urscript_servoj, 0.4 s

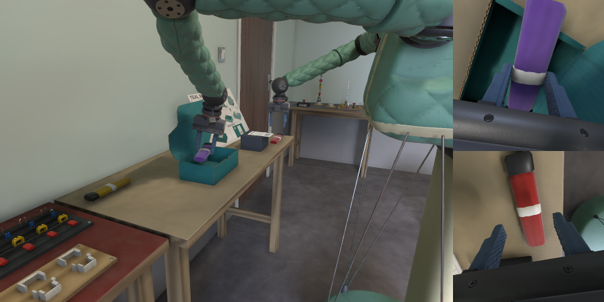R joints 93 89 -120 117 77 -66 -58, 528 -588 870, 0 0 -100, -100 2 0, 64. L joints 96 28 -121 111 71 -61 11, 699 33 890, 20 1 -98, 96 18 19, 43. Torso joints 760. Base. Camera 296 978 1202, 31 -90 -30, -95 -32 0
servoj([1.6211, 1.5595, -2.0906, 2.0425, 1.3375, -1.1463, -1.0151]) # right
rq_move(108) # right
servoj([1.6682, 0.4828, -2.1126, 1.9376, 1.2346, -1.0698, 0.1836]) # left
rq_move(155) # left
set_torso([0.760])
set_base([0.000, 0.000, 0.0000])

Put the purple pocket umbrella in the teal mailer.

servoj([1.6158, 1.5553, -2.0933, 2.0426, 1.3314, -1.1394, -1.0088]) # right
servoj([1.6620, 0.3899, -2.1188, 1.9012, 1.1917, -1.0355, 0.0057]) # left
rq_move(178) # left
set_torso([0.765])
